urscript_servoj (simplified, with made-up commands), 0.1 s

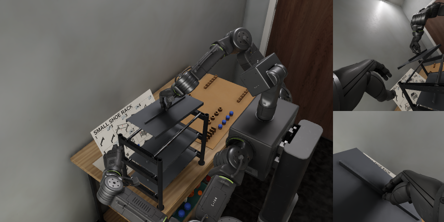R joints 136 2 -107 100 98 -75 105, 443 98 436, 0 7 -100, 99 -17 -1, 0, tips 12 33 105, 21 44 106, 5 46 105, -9 35 47, -18 35 43. L joints 127 105 -109 98 150 -65 -50, 408 416 442, 30 -61 -73, -61 47 -64, 31, tips 8 -18 104, 18 -61 105, 4 -62 105, -8 -34 56, -18 -33 50. Torso joints 803. Base. Camera -205 983 1407, 44 -60 -67, -81 -59 0
right: servoj([2.3813, 0.0372, -1.8674, 1.7412, 1.7025, -1.3063, 1.8364])
right: rq_move(255)
right: set_thumb([0.012, 0.033, 0.105])
right: set_index([0.021, 0.044, 0.106])
right: set_middle([0.005, 0.046, 0.105])
right: set_ring([-0.009, 0.035, 0.047])
right: set_little([-0.018, 0.035, 0.043])
left: servoj([2.2129, 1.8408, -1.8992, 1.7190, 2.6242, -1.1329, -0.8742])
left: rq_move(157)
left: set_thumb([0.008, -0.018, 0.104])
left: set_index([0.018, -0.061, 0.105])
left: set_middle([0.004, -0.062, 0.105])
left: set_ring([-0.008, -0.034, 0.056])
left: set_little([-0.018, -0.033, 0.050])
set_torso([0.803])
set_base([0.000, 0.000, 0.0000])

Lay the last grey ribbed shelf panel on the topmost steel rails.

right: servoj([2.3539, -0.0349, -1.9011, 1.7802, 1.5910, -1.2860, 1.8905])
right: set_thumb([0.022, 0.075, 0.074])
right: set_index([0.013, 0.019, 0.091])
right: set_middle([0.003, 0.025, 0.090])
left: servoj([2.2129, 1.8407, -1.8993, 1.7210, 2.6242, -1.1308, -0.8739])
left: rq_move(158)
left: set_thumb([0.008, -0.017, 0.104])
left: set_index([0.018, -0.062, 0.105])
left: set_ring([-0.008, -0.034, 0.055])
left: set_little([-0.017, -0.033, 0.050])
set_base([0.000, 0.000, 0.0003])
